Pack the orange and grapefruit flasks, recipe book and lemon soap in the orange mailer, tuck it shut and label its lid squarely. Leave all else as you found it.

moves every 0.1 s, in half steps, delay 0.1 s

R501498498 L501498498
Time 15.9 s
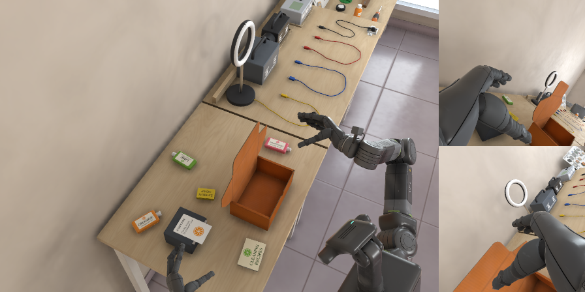C551 R559739461405529514512492599096t515488623i521606624m504606625r487607622l472604602e651776464 L475774366551518584574540446096t515512623i521394624m504394625r487393622l472396602e500846298

R503492497 L503492497
R505480494502500501500e494492500 L504480495502500501500e503480484
R508464494e494480498 L507464495e508462475
R508452494e500466494 L507452495e515444470
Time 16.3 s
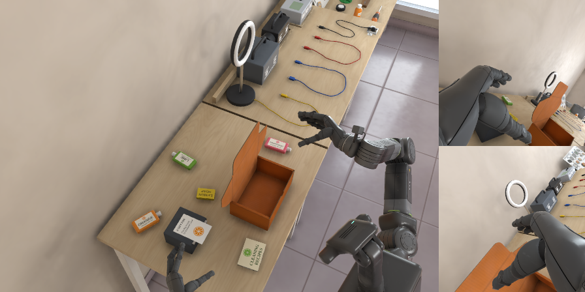C551 R559737460405528514512491599096t515488623i521606624m504606625r487607622l472604602e651775464 L475772366551518584574541446096t515512623i521394624m504394625r487393622l472396602e499845297

R507446495e499458492 L505446497e515438476
R503440497e496452492 L503440497500500500500e510432479
R501446498500500500500e499456492 L501444498e510436485
R500452500e505458491 L498452499e513442487
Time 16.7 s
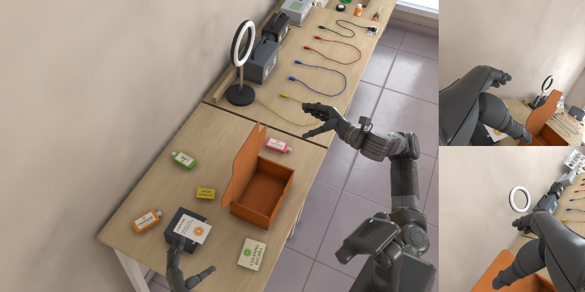C551 R560725459405528514512491599096t515488623i521606624m504606625r487607622l472604602e651767463 L476760365551518584573541446096t515512623i521394624m504394625r487393622l472396602e502833292

R501456498e506458490 L500456500e516446490
R501452498e506456490 L501454498e516444490
R501452498e506456489 L501454498e515444492
R500454500e505456491 L500454500e512444492
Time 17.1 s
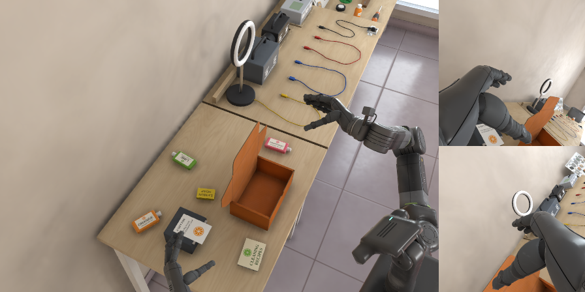C551 R560716460405528514512491599096t515488623i521606624m504606625r487607622l472604602e652758461 L476752365551518584573541446096t515512623i521394624m504394625r487393622l472396602e504821289

R500456500e505458491 L500456500e512446492
R500456500e505458491 L500456500e512446492
R500454500e504456493 L500454500e511446493
R500456500e504458493 L500456500e511448493
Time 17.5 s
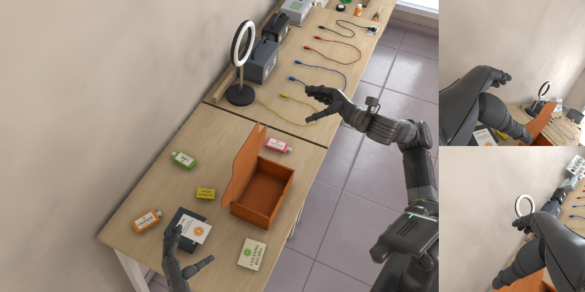C551 R560707460405528514512491599096t515488623i521606624m504606625r487607622l472604602e653749459 L475743365551518584573541446096t515512623i521394624m504394625r487393622l472396602e507810288

R498458499e502460491 L500460500e511450493
R498460499e501460493 L500460500e509450495
R499460502e499462494 L500458500e508450496
R499462502498500499500e499464494 L500462500e509452495
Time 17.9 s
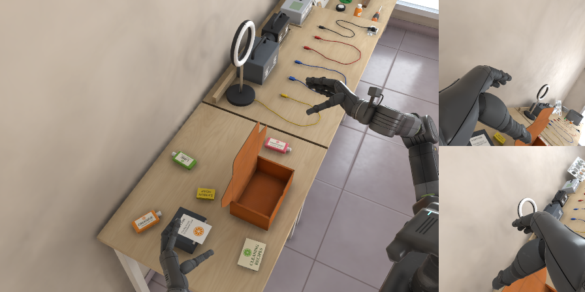C551 R559699460405528514512491599096t515488623i521606624m504606625r487607622l472604602e653741458 L475735366551518584573541446096t515512623i521394624m504394625r487393622l472396602e509800287

R499472502e504468495 L500472500498500499500e514458493
R500484500 L500486500e509474492
hold
R501500498 L500500500
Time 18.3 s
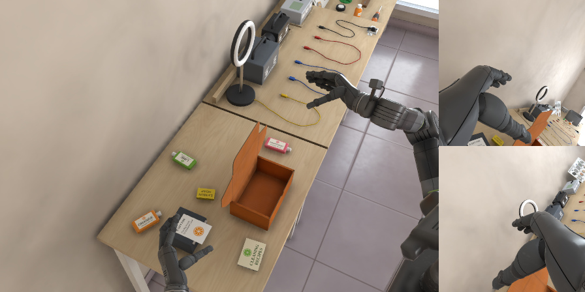C551 R559695461405529514512492599096t515488623i521606624m504606625r487607622l472604602e654735457 L475730366552518584574540446096t515512623i521394624m504394625r487393622l472396602e511791285

R501496498
hold
L503496497
hold
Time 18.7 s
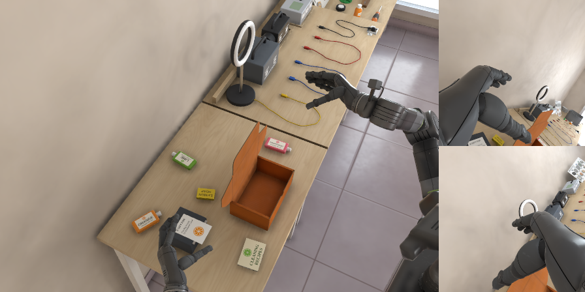C551 R559695461405529514512492599096t515488623i521606624m504606625r487607622l472604602e654735457 L474731366552518584574540446096t515512623i521394624m504394625r487393622l472396602e511792285

B507496496
B519489490
B533481484
B543475480
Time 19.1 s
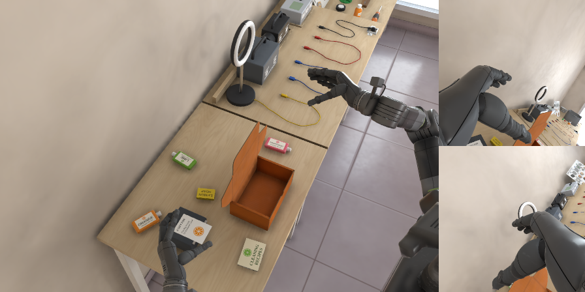C551 R560694464405528516514491599096t515488623i521606624m504606625r487607622l472604602e654735460 L474730372553518583573541445096t515512623i521394624m504394625r487393622l472396602e509792290

B549471476
B551469475
B546472477
B538478481
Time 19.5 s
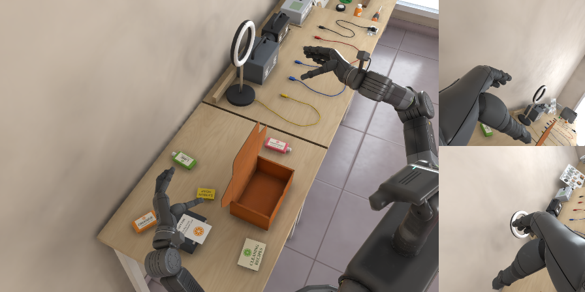C551 R560696494407529522521492598096t515488623i521606624m504606625r487607622l472604602e655735478 L468731407559519579569540439096t515512623i521394624m504394625r487393622l472396602e499792319

B527484486
B513492493
hold
hold
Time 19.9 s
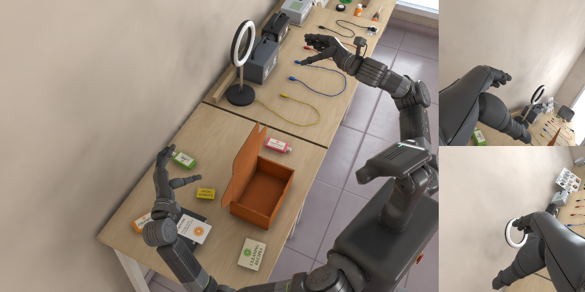C551 R562696507408529525524492597096t515488623i521606624m504606625r487607622l472604602e656735490 L467731423561519577566540437096t515512623i521394624m504394625r487393622l472396602e494792337

hold
hold
hold
hold
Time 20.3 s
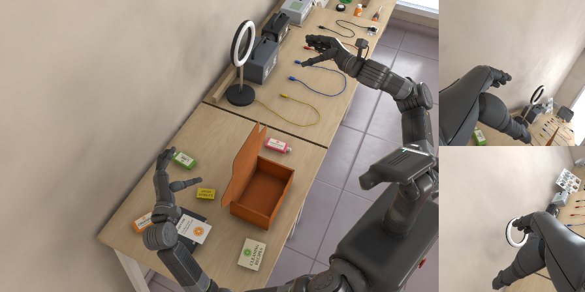C551 R562695505408529525524491597096t515488623i521606624m504606625r487607622l472604602e656735490 L468730421561518577567540437096t515512623i521394624m504394625r487393622l472396602e494792337

hold
hold
hold
hold
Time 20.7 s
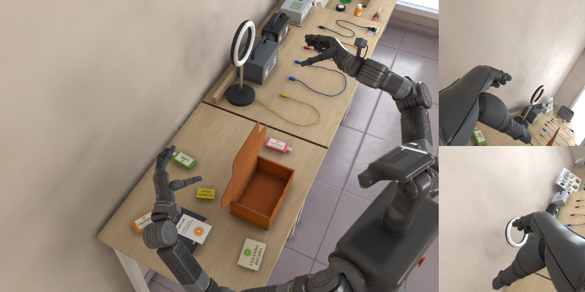C551 R562695505408529525524492597096t515488623i521606624m504606625r487607622l472604602e656735490 L468730421561518577566540437096t515512623i521394624m504394625r487393622l472396602e494792337

hold
E508512
E523536
E540564
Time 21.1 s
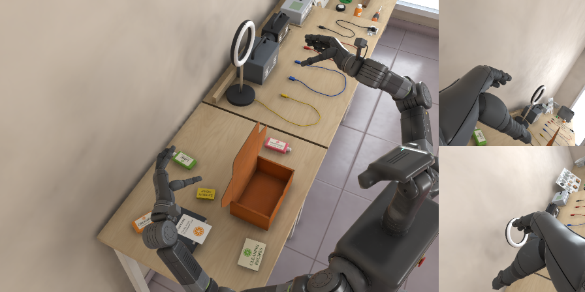C551 R562695505408529525524492597096t515488623i521606624m504606625r487607622l472604602e656735490 L467731422561518577567540437096t515512623i521394624m504394625r487393622l472396602e494792337

E549578
E544569
hold
hold
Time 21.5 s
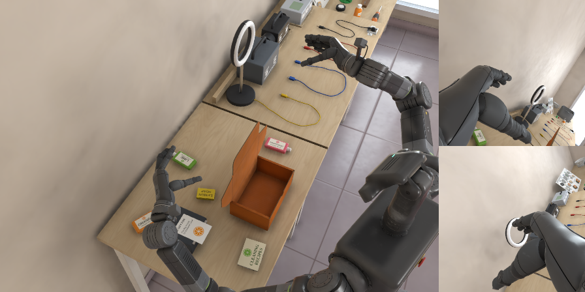C551 R562695505408529525524492597096t515488623i521606624m504606625r487607622l472604602e656735490 L467730421561518577567540437096t515512623i521394624m504394625r487393622l472396602e494792337

hold
hold
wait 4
Li501500500r500505501
Lm501500500r500528499l501515506
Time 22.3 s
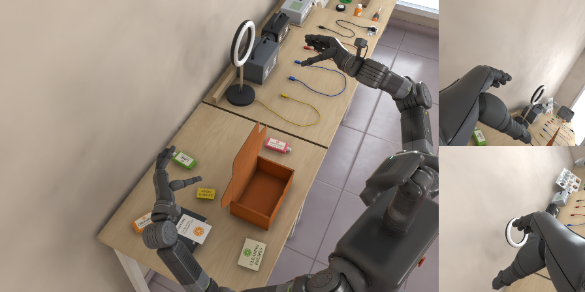C551 R562695505408529525524492597096t515488623i521606624m504606625r487607622l472604602e656735490 L467730421561518577567540437096t515512623i521394624m504394625r487393622l472396602e494792337

Li502500500m502500500r501559478l505546502
Lr502557452l507562477
Lr503531449l505544453
Lr501506469l502515461
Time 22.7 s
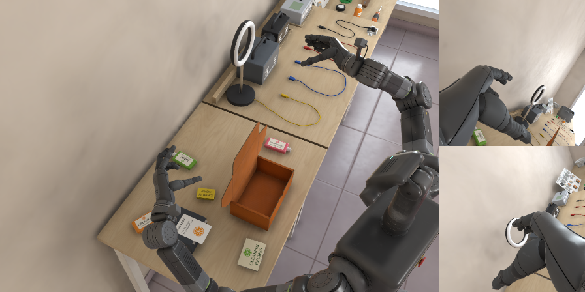C551 R562695505408529525524492597096t515488623i521606624m504606625r487607622l472604602e656735490 L467730421561518577567540437096t515512623i523395624m506394625r489454597l476445602e494792337

Ll500500480
hold
Ll501500498
Ri501500500r500495501 Ll501500499
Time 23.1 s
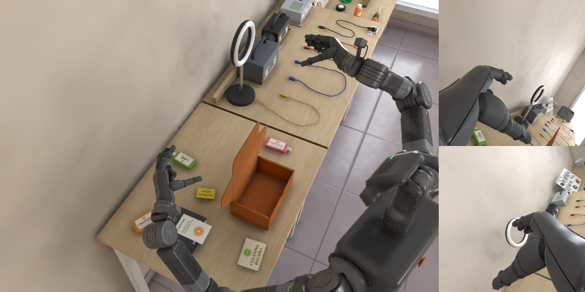C551 R562695505408529525524492597096t515488623i521606624m504606625r487607622l472604602e656735490 L467730421561518577567540437096t515512623i523394624m506394625r490460566l478461561e494792337

Rm501500500r500472499l501485506
Ri502500500m502500500r501441477l505454502
Rr502443452l507438477
Rr504470449l505456453
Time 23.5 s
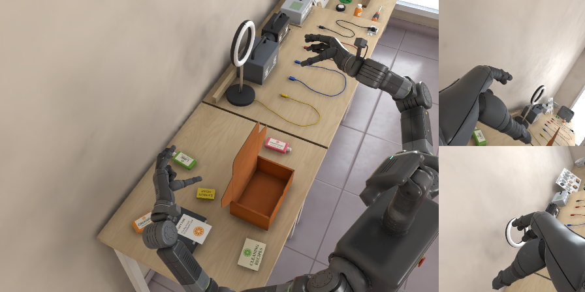C551 R562695505408529525524492597096t515488623i522605624m505606625r486570618l473582609e656735490 L467730421561518577567540437096t515512623i523394624m506394625r490460566l479461560e494792337

Rl502485461
Rl501500480
hold
R506508503501500493500t500504501i500493501m500496500r500500499l501500497 L497506500496498504500t500496501i500507501m500504500
